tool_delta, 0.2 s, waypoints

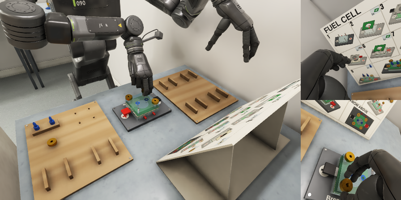R -12 383 523, 0 100 1, 35 0 -94, 25, tips 15 26 125, 24 65 125, 6 66 125, -10 43 56, -22 42 51. L 241 210 489, -1 100 0, -80 0 59, 96, tips 15 12 123, 21 -106 124, 4 -106 125, -13 -107 122, -28 -105 102. Base. Camera 446, 2 64 77, 100 -3 0

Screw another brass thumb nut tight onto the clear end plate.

R501498500500500393501t500500500i500500500m500502500r500498506l501498505 L499500501500500501500t500500500i500500500m500500501r500501500l500500500 B500500500
